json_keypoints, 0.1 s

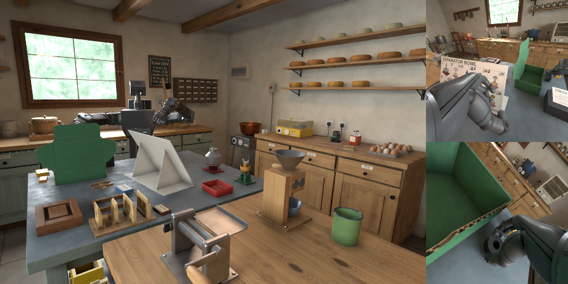R 695 -389 13, 0 0 -100, 62 -79 0, 33, tips 13 15 104, 20 61 105, 5 61 105, -8 34 53, -17 33 49. L 618 140 282, -15 -57 -81, -97 26 0, 25, tips 13 -13 90, 14 -66 91, 5 -37 62, -8 -34 55, -18 -33 50. Base. Camera 2222 224 491, -96 19 -20, 19 98 2
{"right": {"points": [694.7, -388.5, 133.1, 678.2, -367.8, 13.1, 711.0, -409.5, 13.1], "thumb": [13.0, 15.4, 104.4], "index": [20.2, 60.8, 105.4], "middle": [4.7, 61.2, 105.0], "ring": [-8.1, 33.7, 53.5], "little": [-17.5, 32.9, 48.8]}, "left": {"points": [636.6, 208.3, 378.8, 596.7, 145.4, 282.1, 640.3, 133.7, 282.2], "thumb": [13.4, -13.3, 90.2], "index": [13.6, -65.6, 91.2], "middle": [5.5, -36.5, 61.9], "ring": [-8.5, -34.3, 55.1], "little": [-18.0, -32.8, 49.8]}, "base": [0.0, 0.0, 0.000]}

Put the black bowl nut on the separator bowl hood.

{"right": {"points": [693.8, -387.6, 143.1, 681.6, -373.1, 23.1, 705.5, -402.5, 23.1], "thumb": [14.0, 36.4, 99.4], "index": [19.3, 50.7, 102.7], "middle": [4.7, 51.2, 102.0], "ring": [-8.1, 33.7, 51.5], "little": [-17.5, 32.9, 46.8]}, "left": {"points": [636.7, 208.2, 378.7, 596.7, 145.3, 282.0, 640.4, 133.5, 282.2], "thumb": [13.4, -13.4, 90.1], "middle": [5.5, -36.7, 61.4], "ring": [-8.5, -34.3, 55.2], "little": [-17.8, -32.8, 49.5]}, "base": [0.1, 0.0, 0.000]}
